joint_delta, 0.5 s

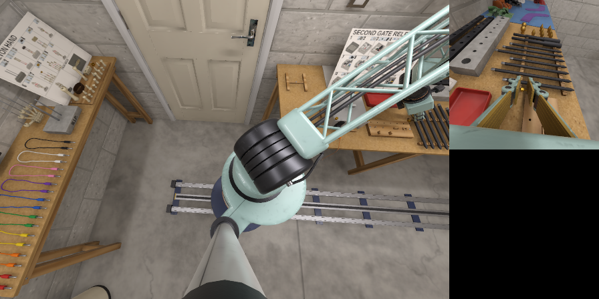R joints 106 60 102 -136 35 -17, -373 -911 880, -57 -50 -65, -67 74 1, 19. Torso joints 224. Base. Head -45 69. Camera 19 170 1627, 26 -26 -93, -71 -71 0

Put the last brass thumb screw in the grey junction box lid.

R501510498485504517500 B500500500
